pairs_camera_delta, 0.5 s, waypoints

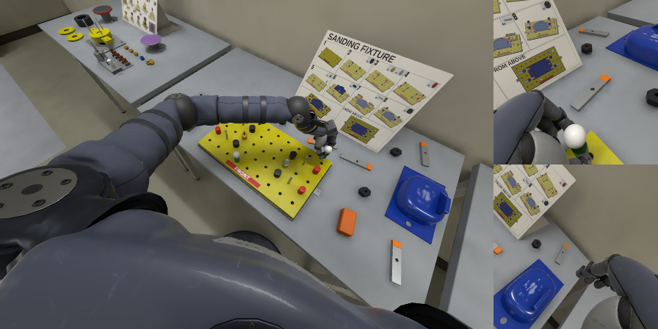R 549 75 257, 0 48 88, 43 -79 43, 96, tips 15 -12 123, 21 106 124, 4 106 125, -13 107 122, -28 104 102. L 274 -38 593, 22 77 60, -87 43 -25, 6, tips 15 -32 124, 15 -61 125, 6 -45 63, -10 -43 55, -22 -42 51. Base. Head 21 61. Camera 580, 0 -48 -88

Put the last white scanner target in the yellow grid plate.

R: position x=+0 y=+0 z=+0 thumb thumb_x=+0 thumb_y=+0 thumb_z=+0 index index_x=+0 index_y=+0 index_z=+0 middle middle_x=+0 middle_y=+0 middle_z=+0 ring ring_x=+0 ring_y=+0 ring_z=+0 little little_x=+0 little_y=+0 little_z=+0 | L: position x=+8 y=+14 z=+13 rotation rx=+0.2 ry=+0.7 rz=+0.4 grip=-6 thumb thumb_x=+2 thumb_y=-14 thumb_z=-4 index index_x=+2 index_y=+13 index_z=-4 middle middle_x=+0 middle_y=+0 middle_z=+0 ring ring_x=+0 ring_y=+1 ring_z=+0 little little_x=+0 little_y=+0 little_z=+0
